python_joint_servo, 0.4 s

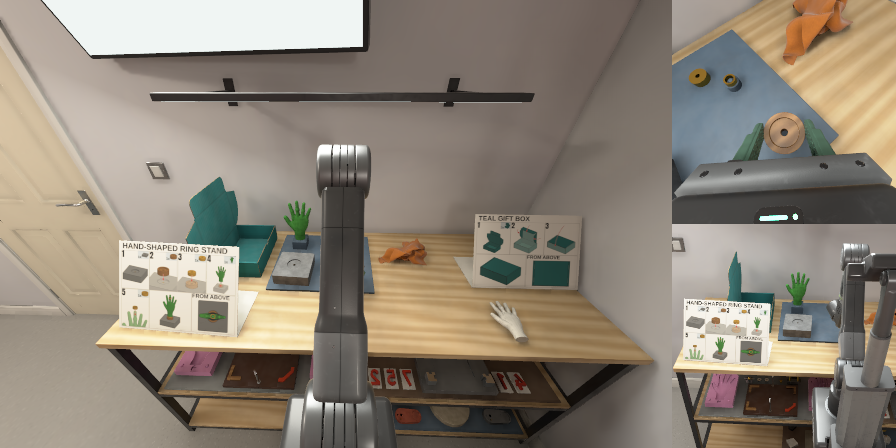R joints 0 46 111 -113 24 -35, 596 -63 72, 50 -38 -78, -61 -80 0, 57. Torso joints 509. Base. Camera -79 1 722, 84 2 -54, 2 -100 0
arm.servo_j([0.007, 0.800, 1.940, -1.971, 0.420, -0.607])
arm.gripper.move(0.057)
torso.move(0.509)
base.move(0.000, 0.000, 0.000)

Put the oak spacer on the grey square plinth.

arm.servo_j([-0.195, 0.758, 1.913, -1.805, 0.412, -0.766])
arm.gripper.move(0.047)
